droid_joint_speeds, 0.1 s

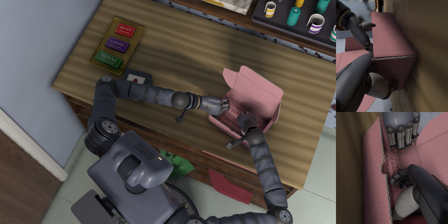R joints 67 32 -83 94 62 -46 -4, 570 -34 18, 20 -5 -98, 43 90 4, 68, tips 13 -3 124, 21 80 125, 4 80 125, -12 81 121, -28 83 110. L joints 41 47 -62 111 26 -33 -23, 570 113 36, 76 6 -65, -16 98 -10, 4, tips 16 -38 122, 20 -56 124, 4 -59 124, -12 -62 121, -28 -61 109. Torso joints 622. Base. Camera -53 -334 1749, 23 31 -92, 74 -67 -4

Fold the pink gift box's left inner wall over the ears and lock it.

[0.00, -0.02, 0.00, -0.04, 0.03, 0.01, -0.03, 0.26, 0.003, 0.034, 0.000, -0.001, 0.010, -0.003, 0.000, 0.000, 0.000, 0.000, 0.000, 0.000, 0.000, 0.000, 0.000, -0.13, -0.08, -0.02, -0.16, -0.15, 0.15, 0.01, 1.00, 0.013, -0.008, -0.009, 0.001, 0.013, -0.007, 0.003, 0.011, -0.006, 0.000, 0.000, 0.000, 0.000, 0.000, 0.000, -0.002, 0.000, 0.000, 0.00]
